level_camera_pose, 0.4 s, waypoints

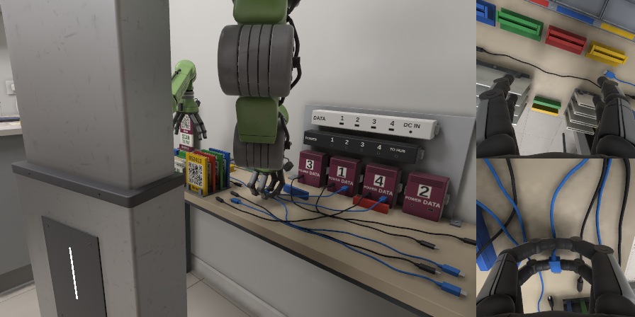R 99 352 847, -1 100 1, -77 0 -64, 0, tips 18 -4 130, 18 5 129, -18 12 128, -18 -14 129. L -207 224 1203, 0 100 2, 89 1 -46, 126, tips 18 74 147, 18 -74 147, -18 -74 147, -18 74 147. Base. Camera 367, 1 26 97, 100 -2 0
R525588462499600501423500436000t500500500i500500500m500500500r500500500 L448556551500600502589501454126t500500500i500500500m500500500r500500500 B500500500

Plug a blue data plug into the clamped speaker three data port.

R524592462498600501425499433000t500519483i500472475m500472479r500530478 L448556551500600503589501454126
